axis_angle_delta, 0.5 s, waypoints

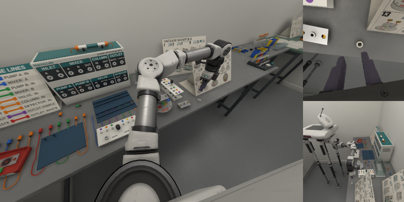R 640 -453 118, -1 1 -100, 55 -84 -1, 28. Base. Camera 248 -22 505, 67 -18 -71, -26 -96 0

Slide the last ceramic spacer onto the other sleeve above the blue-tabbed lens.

position: -0.1 -1.8 -7.4; rotation: -0.12 -0.21 0.97 1.7
